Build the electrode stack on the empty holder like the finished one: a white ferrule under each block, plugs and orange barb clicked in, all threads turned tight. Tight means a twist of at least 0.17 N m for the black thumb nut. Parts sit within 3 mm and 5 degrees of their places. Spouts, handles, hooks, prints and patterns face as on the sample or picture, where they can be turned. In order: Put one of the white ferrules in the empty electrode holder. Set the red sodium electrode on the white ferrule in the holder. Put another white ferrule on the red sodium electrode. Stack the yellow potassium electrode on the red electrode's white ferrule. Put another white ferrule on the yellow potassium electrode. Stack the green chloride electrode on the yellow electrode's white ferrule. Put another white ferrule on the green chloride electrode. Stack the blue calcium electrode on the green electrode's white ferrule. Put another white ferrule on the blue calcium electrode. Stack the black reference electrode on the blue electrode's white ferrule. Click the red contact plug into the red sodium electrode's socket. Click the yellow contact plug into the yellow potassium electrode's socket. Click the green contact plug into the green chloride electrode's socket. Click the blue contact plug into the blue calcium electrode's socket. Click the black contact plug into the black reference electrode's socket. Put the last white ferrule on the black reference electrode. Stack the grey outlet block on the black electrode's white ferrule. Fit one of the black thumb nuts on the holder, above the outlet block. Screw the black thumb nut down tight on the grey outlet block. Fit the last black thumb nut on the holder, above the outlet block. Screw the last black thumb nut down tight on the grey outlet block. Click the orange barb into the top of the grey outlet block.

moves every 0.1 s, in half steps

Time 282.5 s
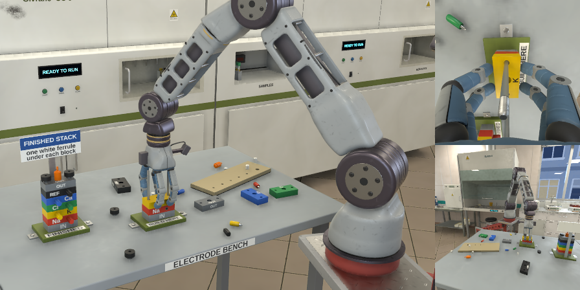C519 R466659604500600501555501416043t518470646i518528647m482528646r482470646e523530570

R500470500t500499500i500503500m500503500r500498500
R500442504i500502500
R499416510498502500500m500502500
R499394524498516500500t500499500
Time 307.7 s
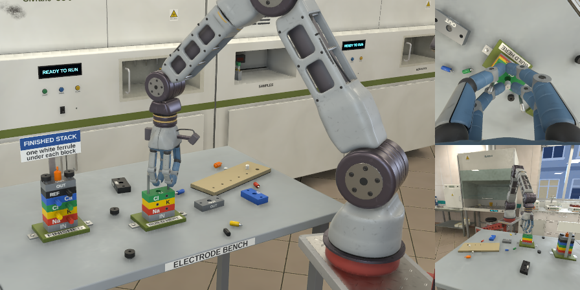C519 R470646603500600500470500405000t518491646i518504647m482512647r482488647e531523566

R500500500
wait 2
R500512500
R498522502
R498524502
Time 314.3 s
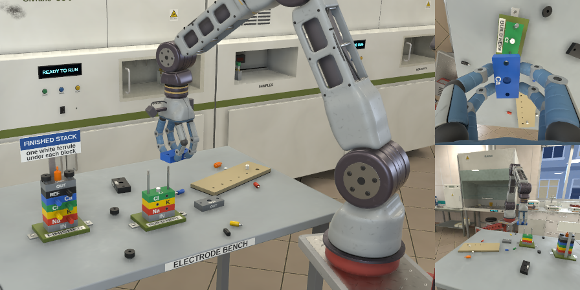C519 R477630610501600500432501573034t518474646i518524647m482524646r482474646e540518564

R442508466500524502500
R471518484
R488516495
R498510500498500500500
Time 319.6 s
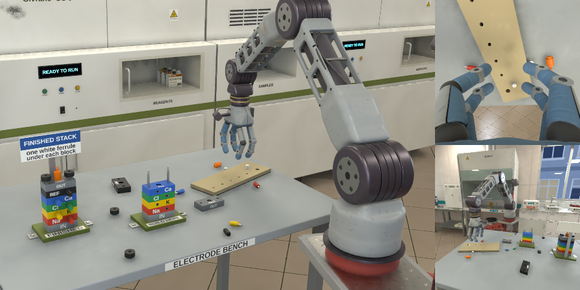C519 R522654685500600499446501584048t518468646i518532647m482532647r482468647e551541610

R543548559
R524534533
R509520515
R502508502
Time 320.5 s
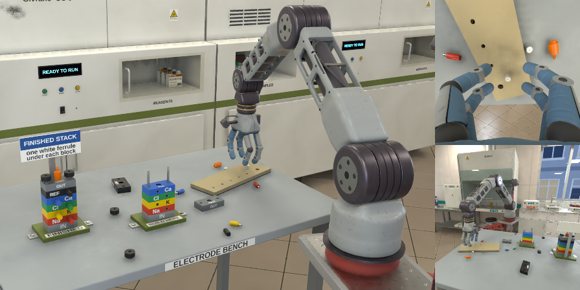C519 R526661691500600501446500584047t518469646i518532647m482531647r482468647e553549616

R496516500m500495500r500505500
R500514500t500505500i500494500m500495500r500505500
R500514500t500505500i500494500m500495500r500505500
R500514500t500505500i500494500m500495500r500505500
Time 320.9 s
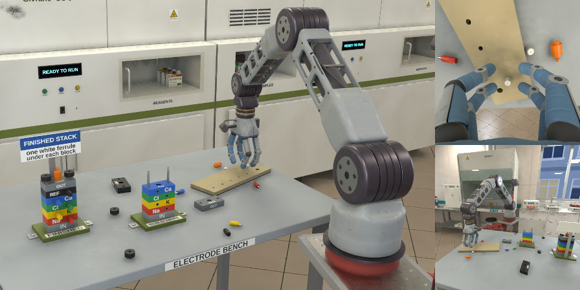C519 R526665691501600501446500584033t518475646i518524647m482525647r482475647e552550617

R500510500t500505500i500494500m500495500r500505500
R500508500t500505500i500494500m500495500r500505500
R500508500t500505500i500494500m500495500r500505500
R500508500t500505500i500494500m500495500r500505500
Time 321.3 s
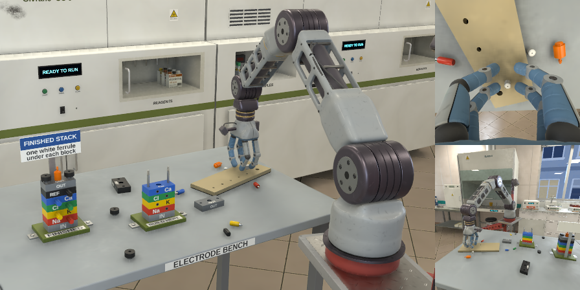C519 R526667691501600501446500584020t518482646i518517647m482519647r482481647e552551618

Rt500505500i500494500m500495500r500505500
R500502500t500505500i500494500m500495500r500505500
Rt500505500i500494500m500495500r500505500
Rt500505500i500494500m500495500r500505500
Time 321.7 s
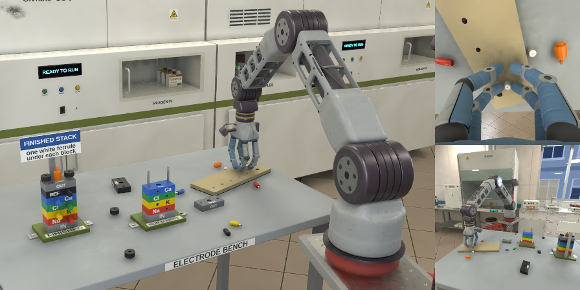C519 R526667691501600501446500584006t518488646i518510647m482513647r482486647e552551618

Rt500505500i500494500m500495500r500505500
Rt500505500m500500499r500500499
Rt500505500m500500499r500500499
Rt500502499i500495498m500493498r500506498
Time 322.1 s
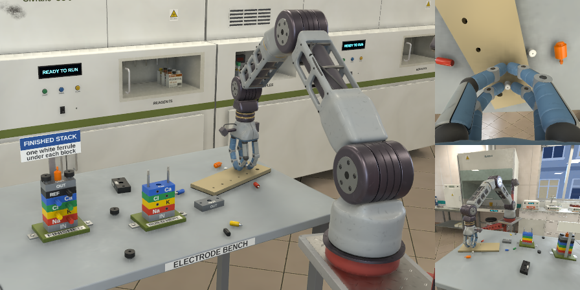C519 R526667691501600501446500584000t518493647i518507648m482513647r482487647e552551618

Rt500502498i500493497m500492498r500508498
hold
R498494498i500494497
R494486494
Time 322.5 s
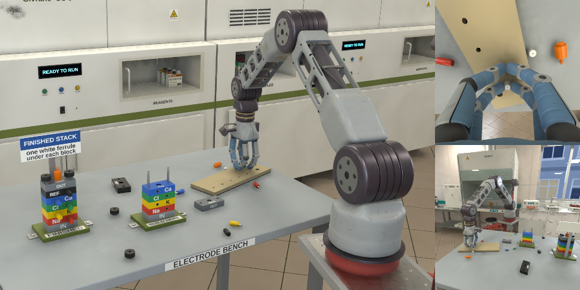C519 R526667691501600501446500584000t518492646i518505647m482512647r482488647e552551618

R483472477500502500500
R467460456500508500500
R446448431500518500500
R431444410498528500500
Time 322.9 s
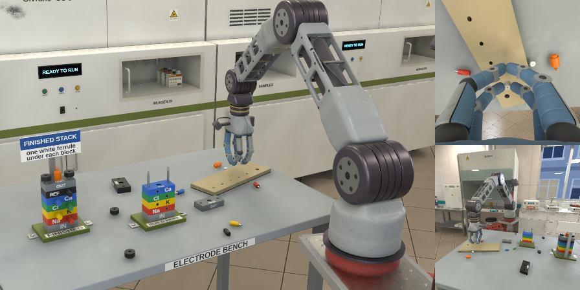C519 R519659683501600501452499588000t518492646i518505647m482512647r482488647e549543611

R422444399498534500500
R422444399500536500500
R422444399500536500500t500502499i500496498
R422442397498536500500
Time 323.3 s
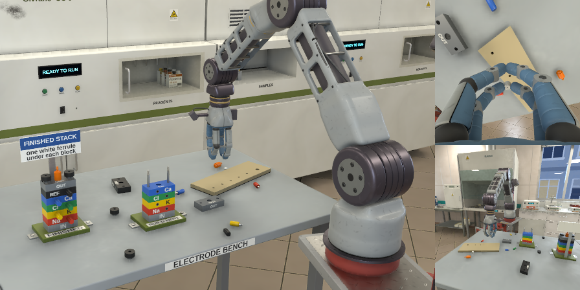C519 R503647661501600501475499597000t518492646i518505647m482512647r482488647e544532595

R420444397498536500500
R420446397498536500500
R420450397498536500500
R420454395498538500500
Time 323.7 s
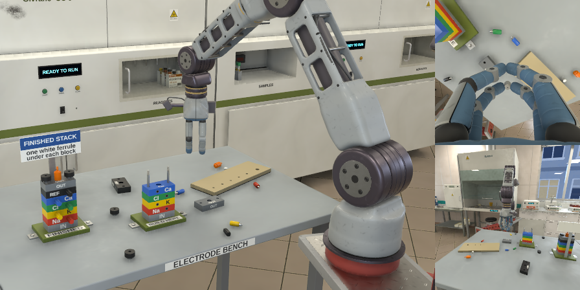C519 R487636639502600501501499600000t518492646i518505647m482512647r482488647e540524580

R418462393500538502500
R416472393500536502500
R420492397498530500500
R425514405498522500500
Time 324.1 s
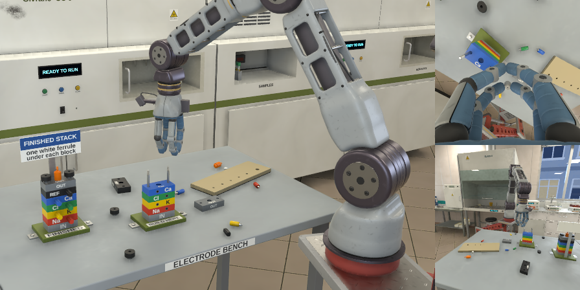C519 R470630617501600500526499597000t518492646i518505647m482512647r482488647e535522569

R446538429
R467552456
R485550481
R494536494
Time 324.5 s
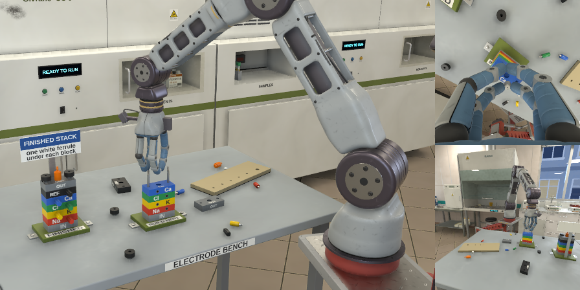C519 R462638606502600500531499595000t518492646i518505647m482512647r482488647e529525567

R498520498
hold
R500500500500502500500
Rt500502499
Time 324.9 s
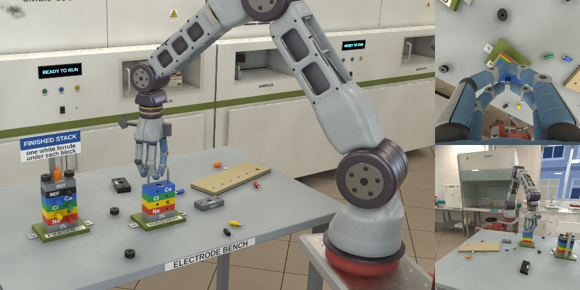C519 R462642606501600500531500595000t518492646i518505647m482512647r482488647e527526567

hold
R502502500
R502512500
R502522502
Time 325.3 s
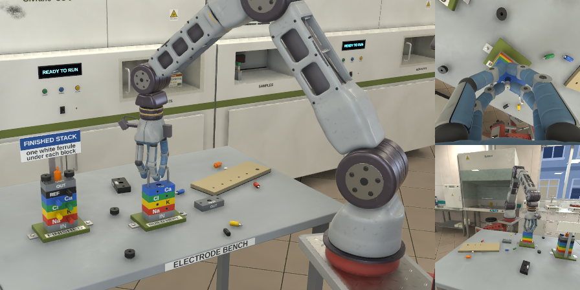C519 R462643606501600500531500595000t518492646i518505647m482512647r482488647e527526567

R500524502
R500518502
R500510500
hold
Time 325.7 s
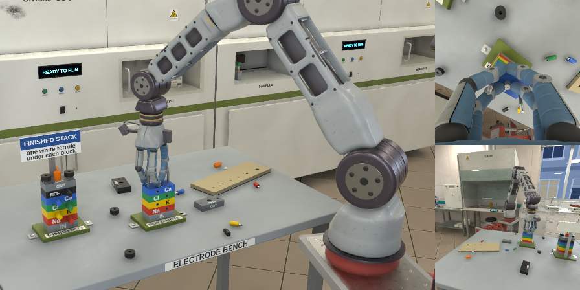C519 R462646606501600500531500595000t518492646i518505647m482512647r482488647e526527568

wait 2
Rt500501499i500497498
Rt500494500i500506500m500501499r500499499
Rt500481501i500522501m500515500r500486500
R500500500t500473501i500531501m500524500r500477500
R500488500t500476500i500527500m500523500r500478500
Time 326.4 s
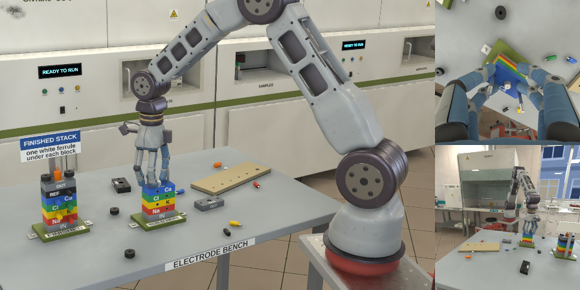C519 R462646606501600500531500595042t518470647i518527648m482528647r482473647e526527568

R498472504m500518499r500485499
R493448512500502500500t500496499i500506499m500507499
R486434525500506500500t500501500m500501500r500498500
R473438554500520500500
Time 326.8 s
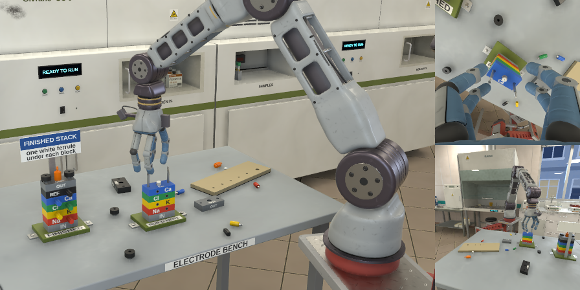C519 R460635610501600500535500594059t518462646i518537646m482538646r482463646e528525568

R457456586500536502500
R443492609500550502500
R437522618500558500500
R435548620500562500500
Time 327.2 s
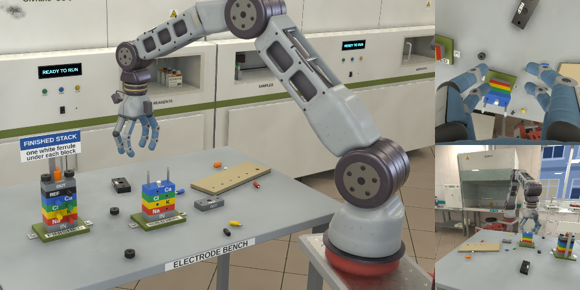C519 R447634632501600499567500575058t518463647i518537646m482537647r482463647e520537579

R439562615502562500500
R444580605502560502500
R450596591502556502500
R466598564502538502500
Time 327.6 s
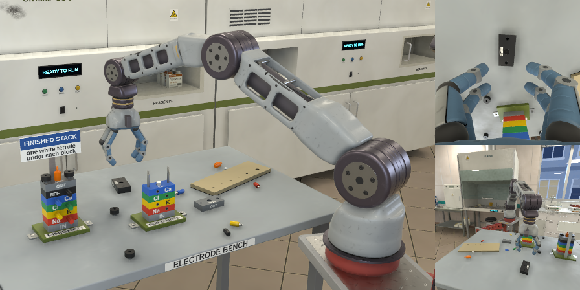C519 R436651653500600499591500541058t518463647i518537646m482537647r482463647e508563595

R480592539502518500500
R489566517
R496546506
R498518500
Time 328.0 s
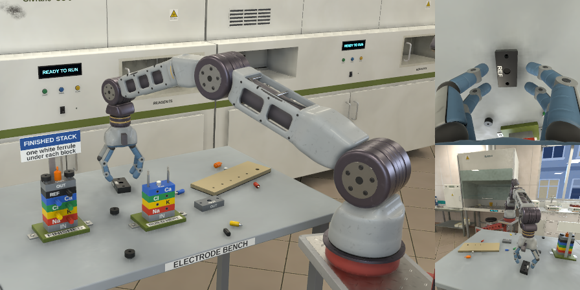C519 R434664657500600500593500537058t518463647i518537646m482537647r482463647e504576599

hold
R500500500
hold
R500502500t500502500i500498500m500498500r500502500
R500514500t500505500i500495500m500495500r500505500
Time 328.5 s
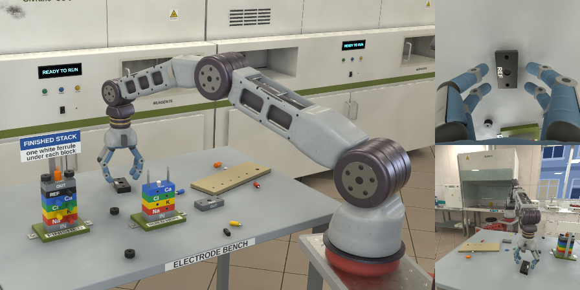C519 R434664657500600500593500538056t518464647i518536646m482536647r482464647e504577599

R500526500t500505500m500495500r500505500
R500530500t500505500i500495500m500495500r500505500
R500524500500498500500t500505500i500495500m500495500r500505500
R500516500t500505500i500495500m500495500r500505500
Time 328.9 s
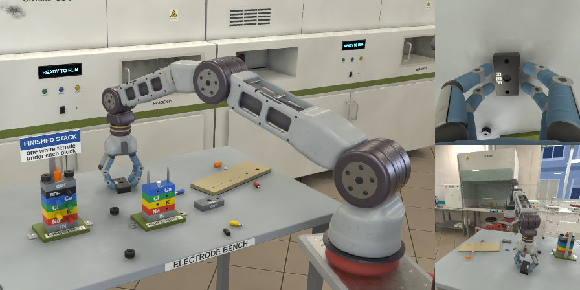C519 R434670657500600500592500538044t518471647i518530647m482530647r482470647e503579600

R500510500t500505500i500495500m500495500r500505500
R500506500t500505500i500495500m500495500r500505500
Rt500505500i500495500m500494500r500505500
Rt500503499i500496499m500495499r500504499
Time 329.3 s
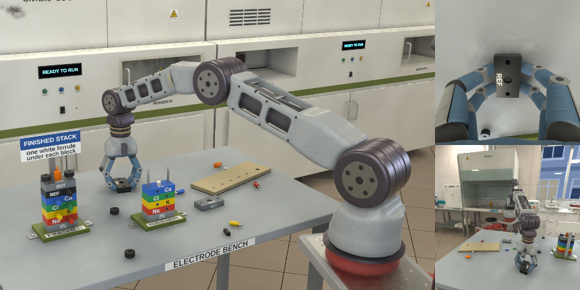C519 R434671657500600500592500538037t518475647i518527647m482527647r482473647e503580600

Rt500510497i500485496m500485496r500514496
Rt500516494i500476491m500476491r500524491
R500500500t500519493i500473490m500473489r500527490
R500490500
R502476496m500474490
R509452483500494500500
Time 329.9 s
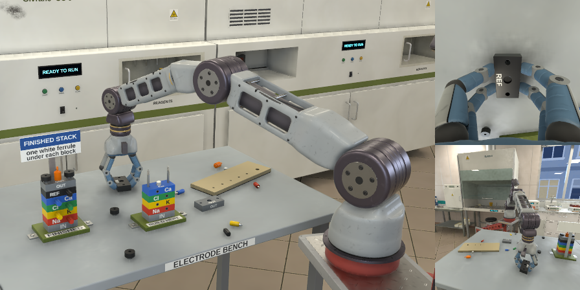C519 R434669657500600500592500538034t518476646i518526646m482525646r482475646e503578599

R520432465500480500500
R534418442500444500500
R547416421500408500500
R558418403500390500500
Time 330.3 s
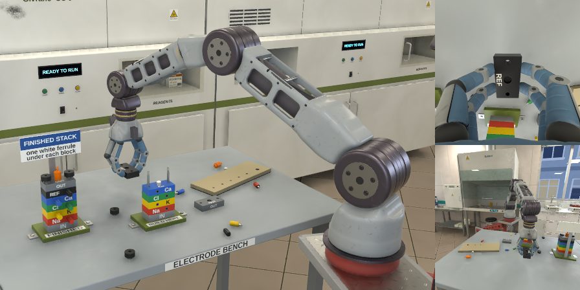C519 R441654645500600500572500570034t518476646i518526646m482525646r482475646e510556591

R562426398500386500500
R562434394498386498500
R564438394498386498500
R562438394500388498500
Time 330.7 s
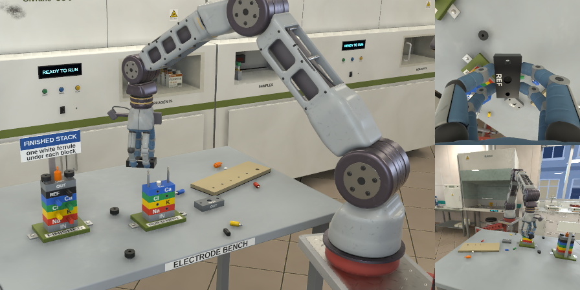C519 R455639623500600500497500600034t518476646i518526646m482525646r482475646e523533576

R560442397500396498500
R547462419498428498500
R533484444498464498500
R518500471498488500500
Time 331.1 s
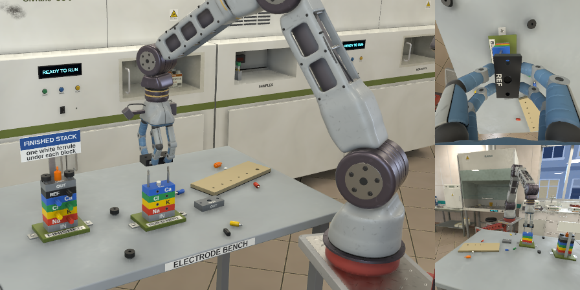C519 R465631606500600501446500584034t518476646i518526646m482525646r482475646e534521564

R507504488
R500506500
hold
hold
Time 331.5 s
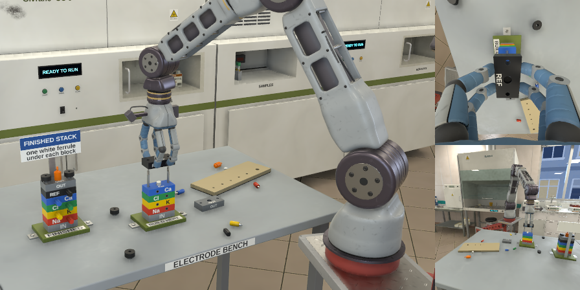C519 R466632604500600500445500584034t518476646i518526646m482525646r482475646e535520564

hold
R500504500498498498500
R500508500496496498500
R500512502
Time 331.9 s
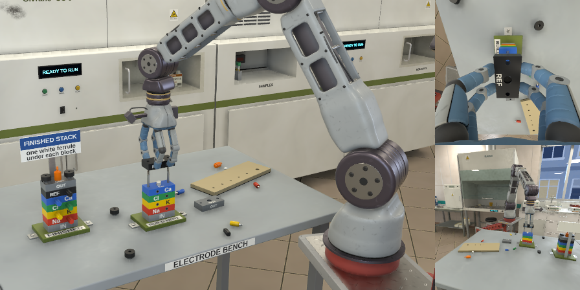C519 R466633604501600498444502583034t518476646i518526646m482525646r482475646e534521564

R500512500
R500514500
R500514500
R500524500
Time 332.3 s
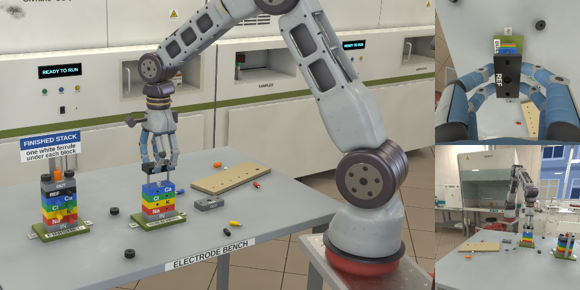C519 R466636604501600498444502583034t518476646i518526646m482525646r482475646e533522565

R500534500
R500540500
R500536500
R500528500
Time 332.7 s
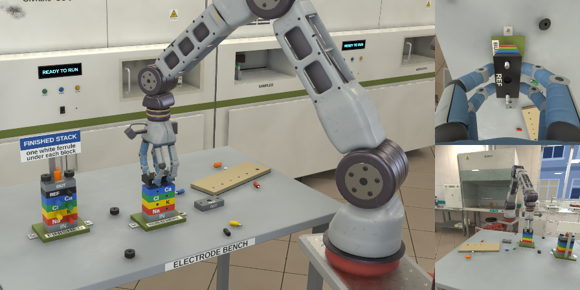C519 R466644604501600498444502583034t518476646i518526646m482525646r482475646e530524567

R500518500
R500510500
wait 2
Rt500517494i500478492m500478492r500522492
Rt500509498i500483496m500484496r500516496
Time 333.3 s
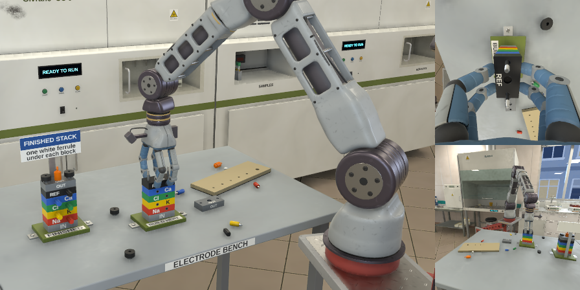C519 R466646604501600498444502583034t518476646i518526646m482525646r482475646e529525568

Rt500488505i500507505m500506504r500493505
Rt500465504i500533504m500529504r500467504
Rt500458501i500543501m500544501r500458501
Rt500467497i500535497m500540497r500465497
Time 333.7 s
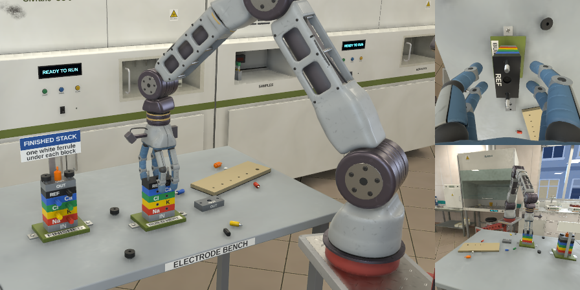C519 R466646604501600498444502583093t518444651i518553651m482550651r482447652e529525567

Rt500483496i500521495m500524495r500479495
Rt500492497i500510497
Rt500495498r500495498
hold
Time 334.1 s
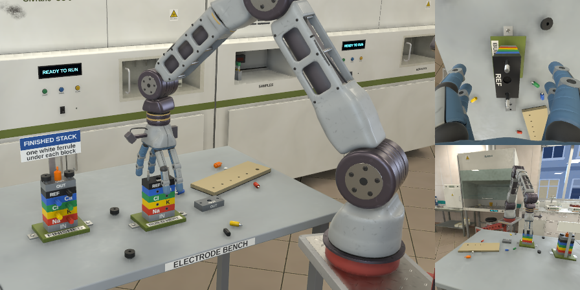C519 R466646604501600498444502583126t518426647i518573647m482573647r482427647e529525568

Rt500505500i500499500m500498500r500501500
R502496500t500511500i500495500m500495500r500505500
R504492504t500513500i500492500m500492500r500508500
R517490513500498500500t500510500i500490500m500490500r500510500
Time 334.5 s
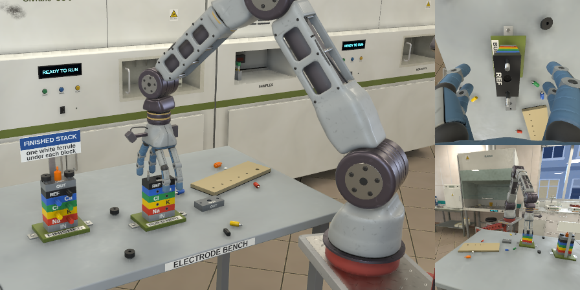C519 R467645605501600498444502583117t518436647i518568647m482568647r482432647e529525567

R534494528500492500500t500507500i500490500m500490500r500510500
R561508548500476500500t500505500i500490500m500490500r500510500
R584522567500458500500t500504500i500490500m500489500r500510500
R598530576502446500500t500504500i500490500m500489500r500511500
